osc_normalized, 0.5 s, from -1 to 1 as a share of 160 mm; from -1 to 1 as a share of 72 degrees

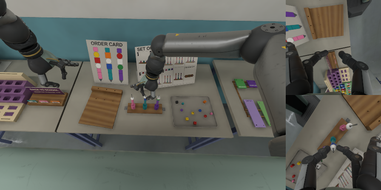R 481 1 167, -12 16 -98, 72 69 2, 14, tips 0 -17 145, 23 96 135, 0 15 147, -23 91 138. L 446 377 334, 0 -1 -100, -95 30 0, 27, tips 0 23 144, 23 -100 131, 0 -22 146, -23 -102 129. Base. Head 2 59. Camera 124 4 766, 52 2 -86, 4 -100 0

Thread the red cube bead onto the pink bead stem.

[0.000, 0.000, 0.000, 0.000, 0.000, 0.000, 0.58, 0.000, -0.043, 0.001, 0.000, 0.019, -0.020, 0.000, 0.034, 0.002, 0.000, 0.038, -0.025, 0.000, 0.000, 0.000, 0.000, 0.000, 0.000, 0.57, 0.000, 0.000, 0.000, 0.000, 0.000, 0.000, 0.000, 0.000, 0.000, 0.000, 0.000, 0.000, 0.000, 0.000, 0.000, 0.000, 0.000]
